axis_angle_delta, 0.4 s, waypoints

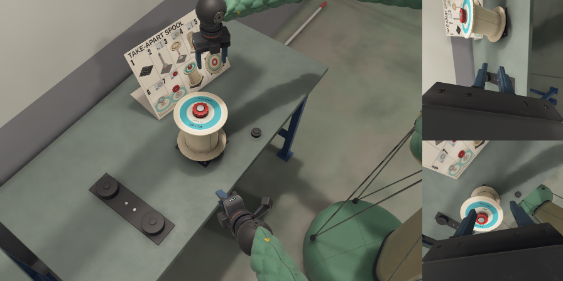R 808 114 343, 0 0 -100, -65 -76 0, 74. L 544 477 250, 71 -43 -56, -48 29 -83, 24. Camera 326 867 1258, 29 -45 -84, -84 -54 -1

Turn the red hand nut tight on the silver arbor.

done
